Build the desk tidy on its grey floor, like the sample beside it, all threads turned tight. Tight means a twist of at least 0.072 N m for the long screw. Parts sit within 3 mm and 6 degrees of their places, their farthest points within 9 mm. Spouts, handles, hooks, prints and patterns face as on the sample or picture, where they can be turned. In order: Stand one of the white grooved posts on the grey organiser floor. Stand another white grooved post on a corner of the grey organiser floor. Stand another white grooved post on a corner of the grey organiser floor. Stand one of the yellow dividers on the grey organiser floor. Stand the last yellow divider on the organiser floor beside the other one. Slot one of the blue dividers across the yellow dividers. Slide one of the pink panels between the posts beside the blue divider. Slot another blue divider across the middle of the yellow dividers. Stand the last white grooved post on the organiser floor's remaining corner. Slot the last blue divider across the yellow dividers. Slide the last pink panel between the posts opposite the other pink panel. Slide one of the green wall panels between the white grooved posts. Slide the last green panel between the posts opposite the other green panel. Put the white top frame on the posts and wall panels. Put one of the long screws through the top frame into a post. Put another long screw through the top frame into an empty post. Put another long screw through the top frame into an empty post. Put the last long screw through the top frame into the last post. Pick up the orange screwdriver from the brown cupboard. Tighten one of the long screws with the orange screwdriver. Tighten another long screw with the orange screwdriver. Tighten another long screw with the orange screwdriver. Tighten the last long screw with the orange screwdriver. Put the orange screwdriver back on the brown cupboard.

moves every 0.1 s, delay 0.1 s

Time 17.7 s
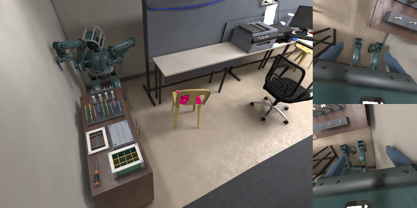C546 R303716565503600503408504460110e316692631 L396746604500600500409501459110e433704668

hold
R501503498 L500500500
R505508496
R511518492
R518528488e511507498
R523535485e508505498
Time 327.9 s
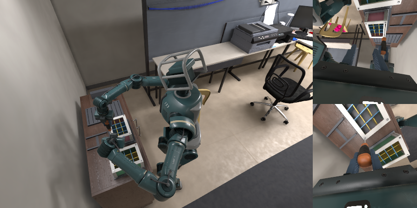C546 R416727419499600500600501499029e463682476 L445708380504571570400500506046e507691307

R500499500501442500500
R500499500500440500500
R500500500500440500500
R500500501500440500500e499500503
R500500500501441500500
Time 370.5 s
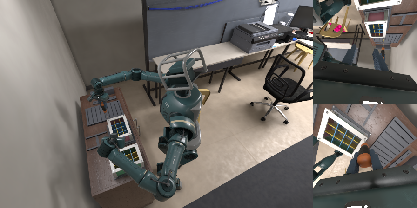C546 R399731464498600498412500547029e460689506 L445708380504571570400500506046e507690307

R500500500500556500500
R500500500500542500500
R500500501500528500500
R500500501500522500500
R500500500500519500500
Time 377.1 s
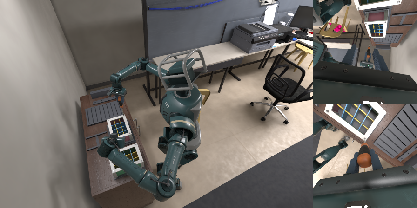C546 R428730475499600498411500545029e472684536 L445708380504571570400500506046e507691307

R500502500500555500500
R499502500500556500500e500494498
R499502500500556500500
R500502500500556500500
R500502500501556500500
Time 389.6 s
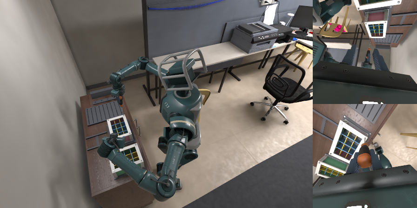C546 R428727475498600499532501595029e472683535 L445708380504571570400500506046e507691307

R500500500501440500500
R500500500500441500500e500504501
R500500500500441500500
R500499500500441500500
R499500500500440500500e499502499
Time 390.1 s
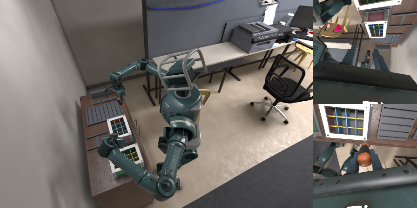C546 R428727475498600498430500572029e472685536 L445708380504571570400500506046e507691307

R499500500500440501500
R500499500500440501500
R500499500501440500500
R500500499501441500500e498501497
R500500499500441500500
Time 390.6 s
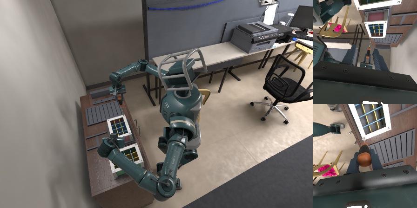C546 R428727475499600497405499470029e471688535 L445708380504571570400500506046e507691307

R500500500500440501500
R500500500500440501500
R500502500500441500500e498501497
R499503500501445500500
R500502500500464500500
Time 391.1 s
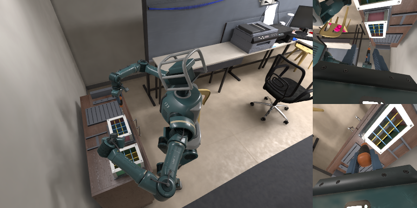C546 R428728475501600498483498401029e471689534 L445708380504571570400500506046e507691307

hold
R500500500500498500500
hold
R500501500
R500503500500503500500
R501506501501508500500
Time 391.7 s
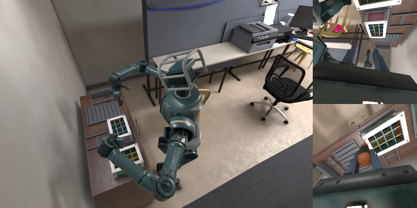C546 R428728475501600498504498400029e470690534 L445708380504571570400500506046e507691307

R501505501501519500500
R500505501500531499500
R500505501500543499500e500498500
R500505501500552499500e501496501
R500505501500555499500
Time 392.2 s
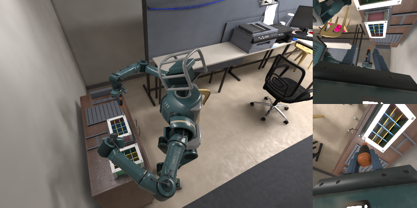C546 R428729475500600498453498412029e471690535 L445708380504571570400500506046e507691307

R500505501500556499500
R500505500499556499500
R500505500499556499500
R501505500499556500500e502498503
R501505500499557500500e502497503
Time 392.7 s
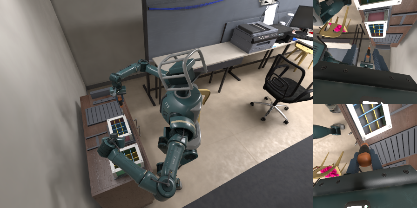C546 R428729476499600498400499495029e471689535 L446708380504571570400500506046e507691307

R500505500499557500500e501496501
R499505499499556500500
R499505499499556500500
R500505499499556500500
R500505500500556500500
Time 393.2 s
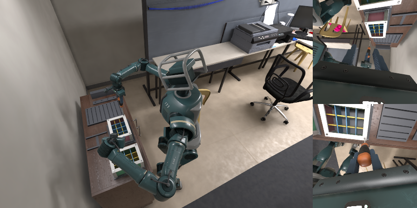C546 R428729476498600498445500583029e472687536 L446708380504571570400500506046e507691307

R500505500500556500500e501495500
R499505500500556500500
R499505500500556500500
R499505500500556501500
R500505500500557501500
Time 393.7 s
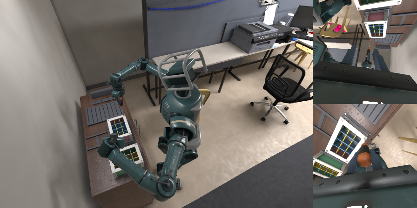C546 R429729475499600500542501591029e472685535 L446708380504571570400500506046e507691307

R500505501500557501500e501495500
R499505501500557500500
R499505501500556500500
R499504500501552500500
R500500500501534501500
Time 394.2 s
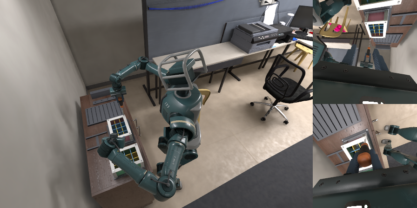C546 R429729475500600500599500511029e472683535 L446708380504571570400500506046e507691307

R500496500500509501500
R500494501500478501500e501495500
R500494500500454500500
R500497500500443500500
R500499500500441499500
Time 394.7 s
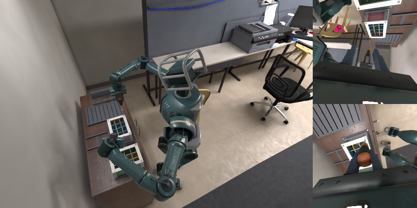C546 R428727475499600500593501536029e472682534 L445708380504571570400500506046e507691307

R500500500500441499500e500503501
R500499500500441500500
R500500501500441500500
R500500501500440500500
R500500500500441500500e500503501
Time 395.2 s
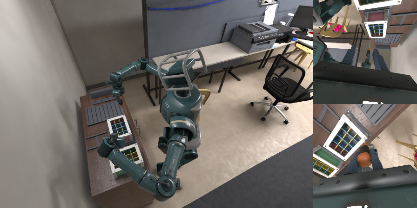C546 R429726475498600499522501598029e472685535 L445708380504571570400500506046e507691307

R500500499500441500500
R499500499500440500500
R499500500500440500500e499502499
R500500500500440501500
R500499500500441501500
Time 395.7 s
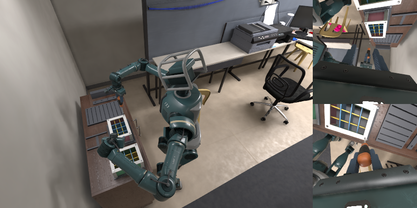C546 R428727476499600497416501554029e472687535 L445708380504571570400500506046e507691307

R500500500501441500500
R500500500501440500500e499503499
R500500500500440500500
R500499500500440500500
R500499499500440500500e499500498
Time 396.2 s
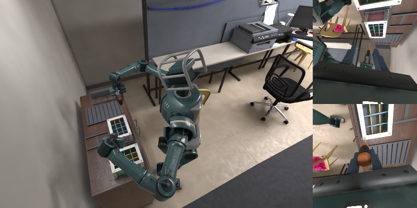C546 R428727476500600497413499450029e471689535 L445708380504571570400500506046e507691307

R500500499500440500500
R500502500500441500500
R500504500500445500500
R500507500500468500500
R500508500500495500500
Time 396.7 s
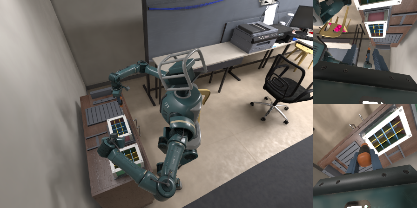C546 R428728475501600499498499400029e470691534 L445708380504571570400500506046e507691307

R500506500500517500500e502499503
R500504500500531500500
R499504500500543500500
R499504500500552500500
R499504501499556500500
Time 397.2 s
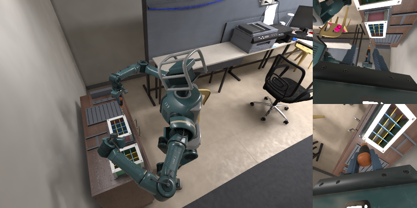C546 R428729475501600498461499408029e470691534 L446708380504571570400500506046e507691307

R500504501499557500500e503498505
R500504500500556500500e502497503
R500504500500556500500e502498503
R499504500500557500500e502500503
R499504501499557500500e502499503
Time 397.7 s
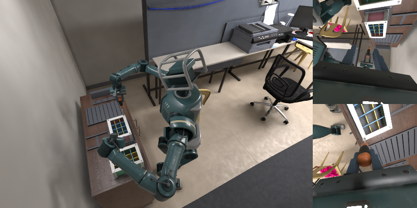C546 R428729475499600498400499495029e471689535 L446708380504571570400500506046e507691307

R500504500499557500500e502499503
R500504500500557500500e501497501
R500504500500557500500
R499504500500556500500
R500502501500556500500
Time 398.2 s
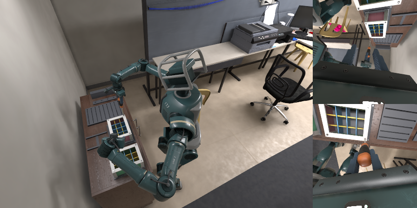C546 R428729475498600498445501583029e472688536 L445708379504571570400500506046e507691307

R500502501500556500500
R500502501500556500500e500495499
R500502500500557499500
R500503500500557499500
R501502500500556500500
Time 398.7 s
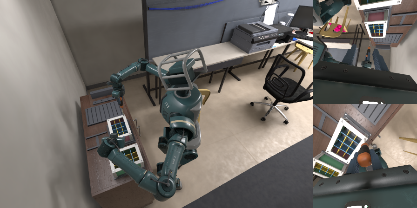C546 R428729475498600499544502590029e472687536 L445708380504571570400500506046e507691307

R501502500500555500500e501495500
R500502500500556499500
R500502500500556499500
R500502499500553500500
R500502500500534500500
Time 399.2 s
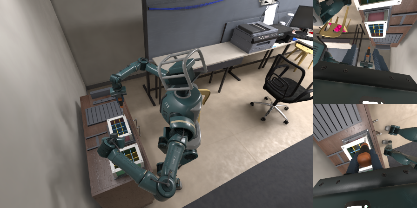C546 R428729475499600501598501520029e471685535 L445708380504571570400500506046e507691307

hold
hold
hold
R500497500
R500492500499496500500e502493501
R500491500499475500500
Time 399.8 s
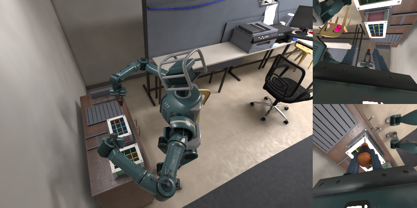C546 R428729475500600501600500491029e471685534 L445708380504571570400500506046e507691307

R500494500500453500500
R500497500501443500500
R500499500500441500500e500503501
R500500500500441500500
R500500500500441500500
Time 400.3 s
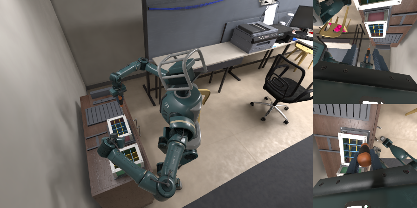C546 R429727475499600500577501564029e472685535 L445708380504571570400500506046e507691307

R500500500500441500500e500503501
R499500500500440500500
R499499500500440500500
R500500500501440500500e500504501
R500500500501440501500
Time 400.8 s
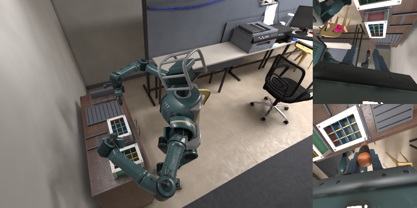C546 R428727475498600498478501598029e471687535 L445708380504571570400500506046e507691307

R500500500500441501500
R500500500500441500500e500501500
R500499500500440500500
R500499499500440500500
R500500499501441500500
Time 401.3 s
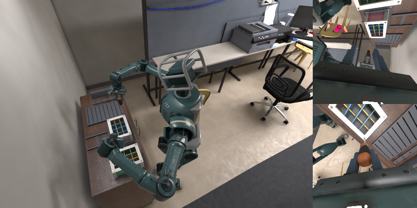C546 R428726475499600497401499513029e471688535 L445708380504571570400500506046e507691307

R499500500501440501500e498501497
R499500500500440500500
R500499500500441500500
R500500500500441500500e500501500
R501502500500441501500e500493499
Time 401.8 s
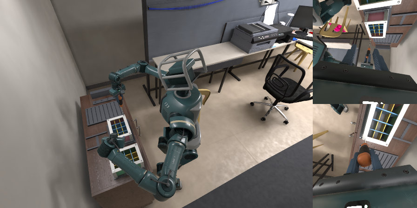C546 R428727475501600498443498418029e470690534 L445708380504571570400500506046e507691307

R500503500500444500500e501491500
R500502500500465500500
R500501500500487500500
hold
hold
